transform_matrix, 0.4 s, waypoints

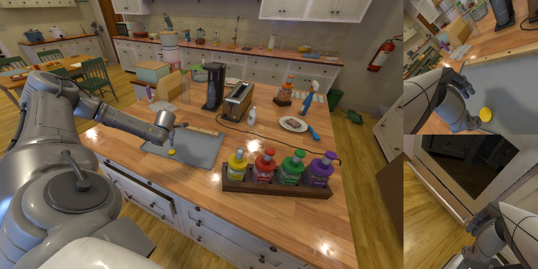R -20 -317 472, 0 0 -100, -93 -37 0, 30, tips 15 28 134, 25 74 135, 6 74 135, -11 74 131. L 548 553 1026, -1 0 -100, -62 -79 1, 48, tips 13 -19 134, 26 -83 135, 7 -83 135, -11 -44 71. Base. Head 35 40. Camera 122 51 1604, 63 44 -65, 57 -82 0
right matrix: 0.373 -0.928 0.003 -0.020 -0.928 -0.373 0.005 -0.317 -0.003 -0.004 -1.000 0.472; gripper: 0.030; thumb: 0.015 0.028 0.134; index: 0.025 0.074 0.135; middle: 0.006 0.074 0.135; ring: -0.011 0.074 0.131
left matrix: 0.788 -0.615 -0.005 0.548 -0.616 -0.788 -0.003 0.553 -0.003 0.005 -1.000 1.026; gripper: 0.048; thumb: 0.013 -0.019 0.134; index: 0.026 -0.083 0.135; middle: 0.007 -0.083 0.135; ring: -0.011 -0.044 0.071
base: 0.000 0.000 0.000
head: 0.612 0.699

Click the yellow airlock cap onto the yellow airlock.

right matrix: 0.373 -0.928 0.003 -0.020 -0.928 -0.373 0.004 -0.318 -0.003 -0.004 -1.000 0.472
left matrix: 0.792 -0.611 -0.005 0.546 -0.611 -0.792 -0.003 0.564 -0.003 0.005 -1.000 1.019; thumb: 0.013 -0.018 0.134; middle: 0.007 -0.082 0.135
